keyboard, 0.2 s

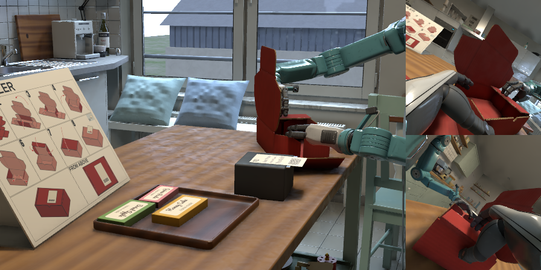R 241 323 1758, 4 83 -56, -2 -56 -83, 56, tips 15 10 124, 21 81 125, 4 82 125. L 293 333 1559, -9 24 97, 99 15 6, 96, tips 15 10 122, 22 -105 124, 4 -107 125. Base. Camera 1253, 0 21 98, 100 0 0

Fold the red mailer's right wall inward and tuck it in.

R> x16 thumb 1 4 0 index 0 -4 0 L> x10
